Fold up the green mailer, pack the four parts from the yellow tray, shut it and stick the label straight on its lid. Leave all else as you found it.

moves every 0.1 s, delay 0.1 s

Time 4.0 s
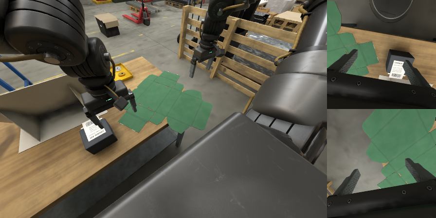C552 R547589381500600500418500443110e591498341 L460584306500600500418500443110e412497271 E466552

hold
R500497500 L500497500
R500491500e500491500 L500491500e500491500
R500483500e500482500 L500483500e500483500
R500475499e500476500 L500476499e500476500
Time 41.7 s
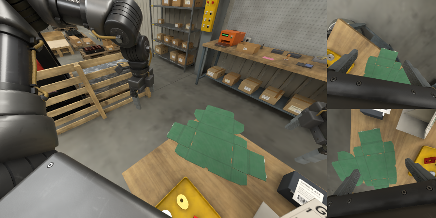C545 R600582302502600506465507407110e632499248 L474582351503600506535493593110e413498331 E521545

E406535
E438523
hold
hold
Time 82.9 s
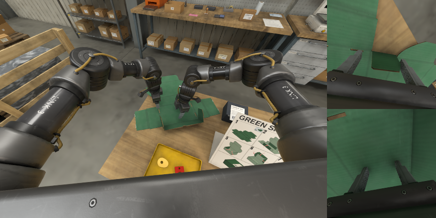C554 R524658354487599497523500403064e583561337 L488650372503598517477484596090e443554327 E495555

Re500509499 L507480475503500501500e490479501
L508486468501500500461e494484500
L510493464e497491500
L509509464496501500467e500502500
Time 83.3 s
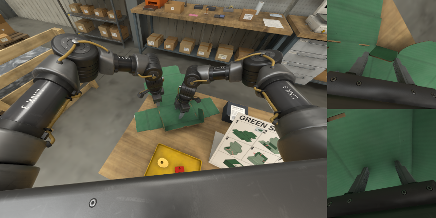C554 R524658354487599497524500403063e583561337 L490639365502597525476476594053e439545327 E495555

L507517475e503508500
L503519487e502512501
L500518497
L499518502
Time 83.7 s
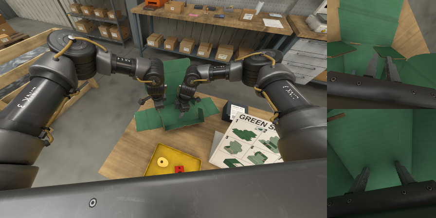C554 R524658354487599497524500403063e583561338 L493640354502597523477478595019e439545328 E495555

hold
hold
hold
L497515506498500500496
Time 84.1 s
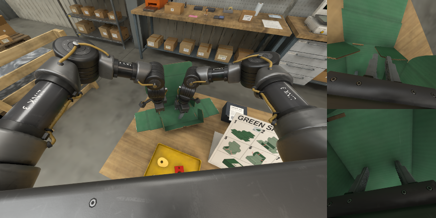C554 R524660355487599497524500403063e582562338 L493643353502597523477478595019e439548329 E495555

L498516505498500500491
L498516504
L498515503498500500492
L498513504
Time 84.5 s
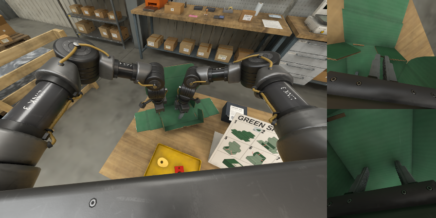C554 R524660355487599497524500403063e582562338 L493644352502597522477479595008e439548328 E495555

R502509501500500500503 L499512503
R506489499502500500500
R511465497505500500506
R518446496509501501500
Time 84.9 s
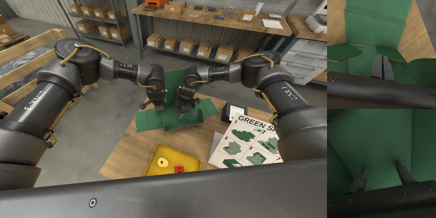C554 R525658353487599497524501403066e584561337 L493645351502598522477479595003e439549327 E495555

R527443492511500501508e541459489 Le499506500
R539453490509500500500
R549465489505500499509
R559482489500500497500
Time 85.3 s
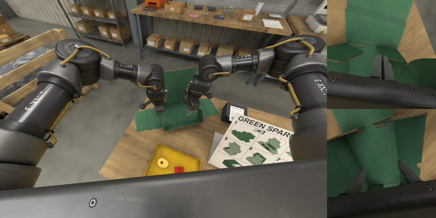C554 R535638350486598511524514404077e599547333 L493646351502597522477479595003e439550327 E495555

R560493489498499496500
R541500493
R516501498
R502501501499500499500 L499509501499500500500
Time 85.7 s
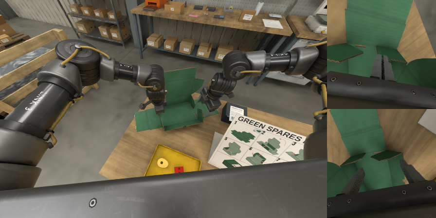C554 R555633345490599511525513404086e617543323 L493646351502597522477479595003e438550327 E495555

R499501502
hold
R500509503
R498523505499501500500e493511505
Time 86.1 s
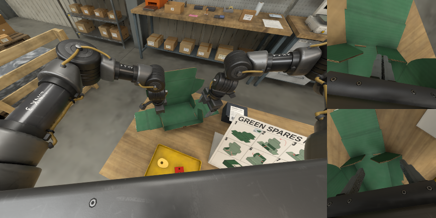C554 R556633345490599510525513404086e617543323 L493646351502597523477478595003e439550327 E495555

R496528509
R495518512
R495505517500500500488
R494498522499500500500
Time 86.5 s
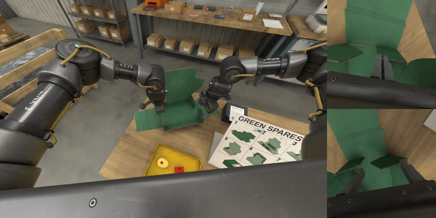C554 R555640348491599510524512404086e614547325 L493645351502597523477478595003e439549327 E495555

R493500528496500499472
R492506531493500498500
R492512530493500498483
R494516525494500499500
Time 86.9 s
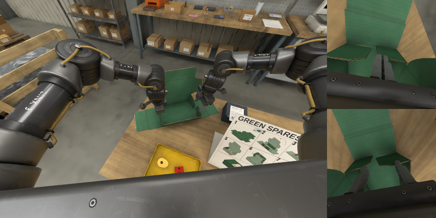C554 R552640357492600504524506403058e607547329 L493645351501597523477478595003e439549327 E495555

R497516517496500499500
R499516508
R500517504
R500516504501500500500 L499509502
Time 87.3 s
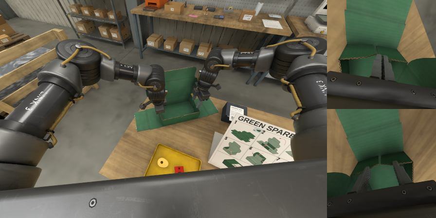C554 R551643364493600497525499403054e599549334 L493645352502597523477478595004e439550328 E495555

hold
hold
L499491502
R500516504 L495476501
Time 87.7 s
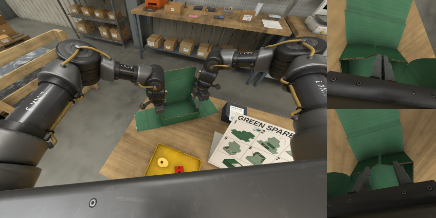C554 R551643364494600498525499403054e599549334 L493645352502597523477478595003e439550328 E495555

L478477498e475479500
L457494492497499500505e458488498
Re500507500 L445509488494499501500e451499497
R500516504501500500505 L442517486491499501500e449506494
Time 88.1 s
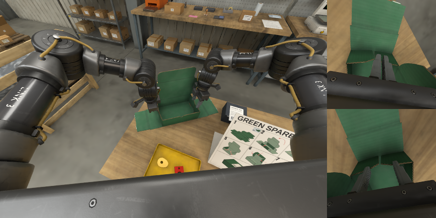C554 R551643364494600498524499403054e599548334 L482638348501598521476480595006e430543328 E495555

R500516502 L444519486488499502500e454506493
R501517501 L446523485487498502503
R501517500 L453524488488498502500
L461531489490499501500
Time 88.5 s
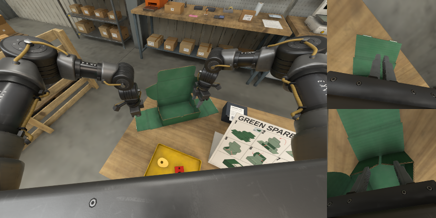C554 R551643364493600499524501403057e600549333 L460645341499600506475494597007e411546325 E495555

L477534495
L491535500
L499524502499500501500
L502510503
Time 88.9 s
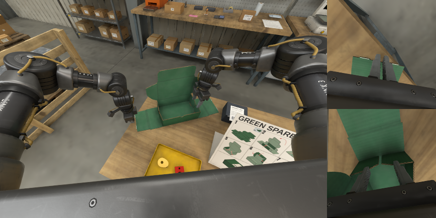C554 R551643364493600499524501403057e601548333 L451658338499600500474500597007e404555322 E495555

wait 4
L501502503
hold
L501503504
hold
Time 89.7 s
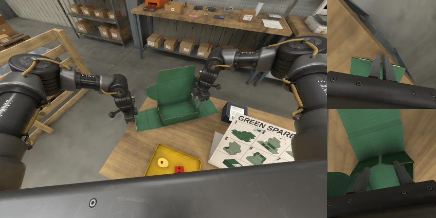C554 R551643364493600499524501403057e600548333 L452659338498600499474500597007e405557323 E495555

L501502503
hold
hold
L501505503
L502509503
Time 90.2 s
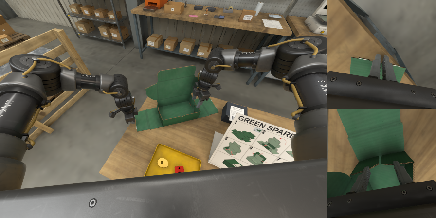C554 R551643364493600499524501403057e600548333 L452659338498600500474500597007e405557323 E495555

L504509504
L506505504
L508503505
L509503505
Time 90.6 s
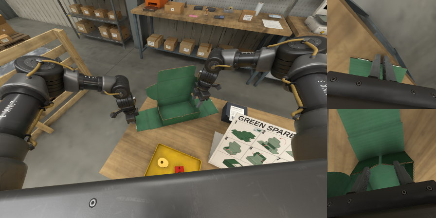C554 R551643364493600500524501403057e600549333 L453661338498600499474500597007e407558323 E495555

L509503505
L510503505
L511501506
R502517500 L512499506
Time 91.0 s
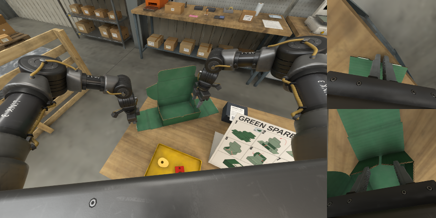C554 R552643364494600500524501403057e601549333 L454661339497600499474500597007e409558324 E495555

L512495506e502493501
L512491505
R503517499 L512486505
L515482506
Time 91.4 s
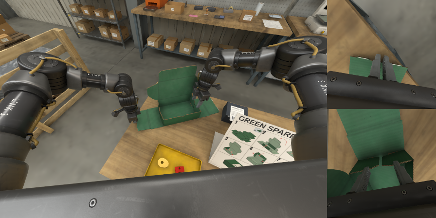C554 R551643364493600499524501403057e601548333 L455658339496600499474500597007e410556324 E495555

R503517499 L517480507
L518480507
L521481507
L519484507
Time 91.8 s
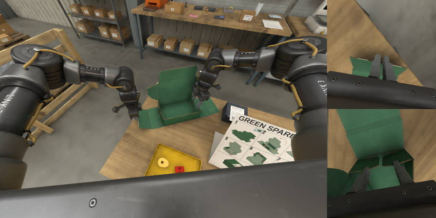C554 R551643364493600499525501403057e601549333 L459650340497600499474500597007e412551325 E495555

L504491503501500496500
L485501498501500494500
L475513495502500491500e454509486
L476523496503500489500e453516482
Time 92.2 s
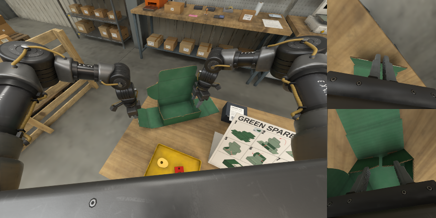C554 R550643364493600499525501403057e600548333 L457647339502600501474500597007e407549324 E495555

L486531499503500489500
L496532502502500491500
L501523502501500495500
hold
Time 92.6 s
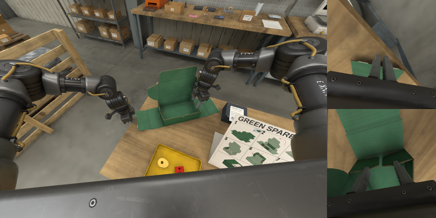C554 R551644364493600499525501403057e600549333 L452659338515599504474500597007e394558318 E495555

L502502503
hold
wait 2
R503517499499500500504 L505501504500500498500
R503517498499500500505 L509501505500500497500
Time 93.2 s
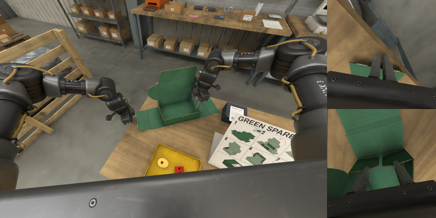C554 R551644364493600499524501403057e600549333 L452660338516599505474500597007e392560317 E495555

L512501505500499496500
R504518498499500499500 L513501505501499496500
L513495506501500496500
L516488507501500495500
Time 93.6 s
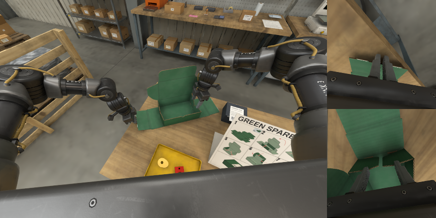C554 R551644364493600499524501403060e601549333 L456660339521598506473500596007e392561316 E495555

L522488508501500495500
L528494510501500495500
L529504510501501497500
R505517499 L527509510
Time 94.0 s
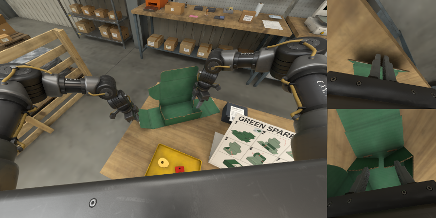C554 R551644364493600499525501403061e601549333 L462655341526596507473500596007e393560317 E495555

L525513509500500499500e520509508
L527515508500500498511e521510508
L530509509501501495500
L531502509502504494524
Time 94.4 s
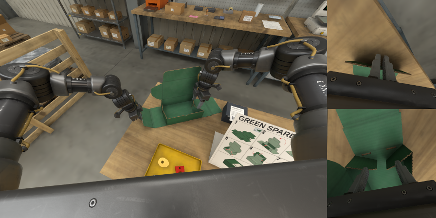C554 R553643364495600499524500403064e601549334 L468656344528596509473499596008e398561320 E495555

L523491508505507494500
L512480505508511493510
L506482502510514494500
R500516500 L506488502511515497507
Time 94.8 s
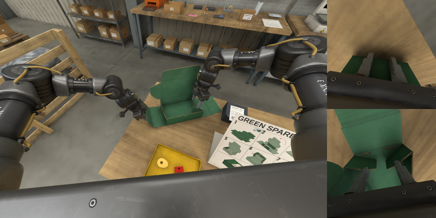C554 R551643363494600497525499403062e599548333 L475652344538592512482495598042e396561319 E495555

L509492502512515499500
L509494503512515501503
L508496502512515503500
L507498503511515505503e508491505
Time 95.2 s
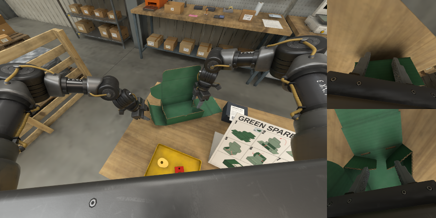C554 R551643363494600497525499403062e599548333 L478648344543589518502479598052e394560318 E495555

R501516500 L508500503511515505500
L509499503512515505500
L508500502512515506500
L508500503511515507500
